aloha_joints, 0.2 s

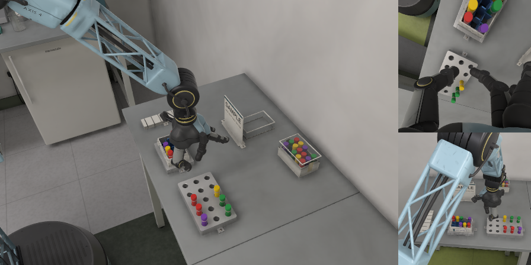R joints 43 42 16 100 -13 38 -38, 662 -350 115, 6 2 -100, 95 30 6, 24, tips 0 -25 176, 30 124 157, 0 22 179, -30 121 160. Torso joints 583. Base. Camera 349 -1009 910, 34 65 -68, 86 -50 -5
[0.746, 0.734, 0.275, 1.741, -0.225, 0.660, -0.671, 0.15, 0.000, -0.025, 0.176, 0.030, 0.124, 0.157, 0.000, 0.022, 0.179, -0.030, 0.121, 0.160, 0.583, 0.000, 0.000, 0.000]

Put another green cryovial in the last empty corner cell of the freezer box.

[0.820, 0.792, 0.316, 1.633, -0.259, 0.727, -0.850, 0.16, 0.000, -0.024, 0.176, 0.030, 0.124, 0.157, 0.000, 0.022, 0.179, -0.030, 0.126, 0.156, 0.583, 0.000, 0.000, 0.000]
